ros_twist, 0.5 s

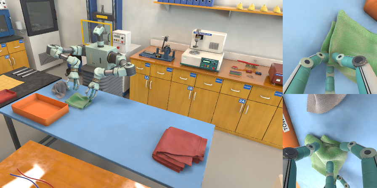R 493 31 86, 38 13 -92, -82 50 -27, 49, tips 0 -33 147, 28 16 147, -28 16 147. L 493 216 40, 50 -8 -86, 73 -49 47, 6, tips 0 13 145, 7 -3 146, -11 -6 144. Base. Camera 1618 1227 940, -79 -36 -50, -45 89 5

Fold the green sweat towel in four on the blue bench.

right_twist: {linear: {x: 0.059, y: -0.001, z: 0.040}, angular: {x: 0.11, y: 0.38, z: 0.02}}
right_gripper: {position: 0.052}
right_thumb: {thumb_x: 0.000, thumb_y: -0.004, thumb_z: 0.000}
right_index: {index_x: 0.002, index_y: -0.001, index_z: 0.000}
right_middle: {middle_x: -0.003, middle_y: 0.003, middle_z: 0.000}
left_twist: {linear: {x: 0.000, y: 0.000, z: 0.000}, angular: {x: 0.00, y: 0.00, z: 0.00}}
left_gripper: {position: 0.035}
left_thumb: {thumb_x: 0.000, thumb_y: 0.000, thumb_z: 0.000}
left_index: {index_x: 0.000, index_y: 0.000, index_z: 0.000}
left_middle: {middle_x: 0.000, middle_y: 0.000, middle_z: 0.000}
cmd_vel: {linear: {x: 0.000, y: 0.000}, angular: {z: 0.000}}
